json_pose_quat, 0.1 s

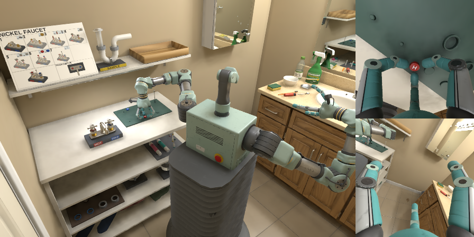R 398 -250 293, 29 95 -9, 95 -30 -4, 142, tips 0 -82 147, 71 41 147, -71 41 147. L 70 608 14, 0 0 -100, 48 88 0, 31, tips 0 24 132, 20 -11 132, -20 -12 132. Base. Camera -793 -466 861, 63 56 -54, 66 -75 -1
{"right": {"position": [0.398, -0.250, 0.293], "rotation": [0.412, -0.601, -0.428, -0.535], "gripper": 0.142, "thumb": [0.000, -0.082, 0.147], "index": [0.071, 0.041, 0.147], "middle": [-0.071, 0.041, 0.147]}, "left": {"position": [0.070, 0.608, 0.014], "rotation": [0.002, 0.249, 0.969, 0.002], "gripper": 0.031, "thumb": [0.000, 0.024, 0.132], "index": [0.020, -0.011, 0.132], "middle": [-0.020, -0.012, 0.132]}, "base": [0.000, 0.000, 0.000]}

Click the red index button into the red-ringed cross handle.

{"right": {"rotation": [0.411, -0.601, -0.428, -0.535]}, "left": {"rotation": [0.001, 0.248, 0.969, 0.002], "gripper": 0.029, "thumb": [0.000, 0.021, 0.132], "index": [0.019, -0.011, 0.132], "middle": [-0.018, -0.011, 0.132]}}
